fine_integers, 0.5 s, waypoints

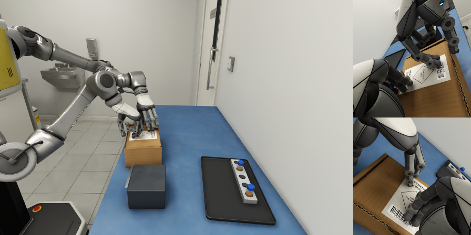R 600 -31 103, -13 -1 -99, 99 10 -13, 23, tips 15 31 134, 26 70 136, 7 70 135, -11 43 71. L 658 73 94, 8 -12 -99, -46 87 -14, 104, tips 9 10 133, 25 -112 135, 6 -110 135, -11 -113 131. Base. Camera 750 -716 480, 6 91 -40, 100 -5 4
60042,-3117,10331,-20373,-22647,1490,2334,1528,3063,13416,2599,7014,13565,725,7018,13514,-1076,4307,7090,65821,7324,9424,-7457,29963,-2092,10370,883,969,13279,2500,-11242,13486,623,-10994,13540,-1122,-11335,13136,0,0,0

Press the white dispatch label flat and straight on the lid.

62603,-4728,9987,-20339,-22582,1674,2356,1528,3000,13409,2557,7136,13574,722,6955,13507,-1078,4366,7065,63273,6943,9092,-6985,30288,-1609,10092,918,987,13279,2493,-11212,13463,549,-10227,13766,-1119,-11282,13132,-14,-1,1
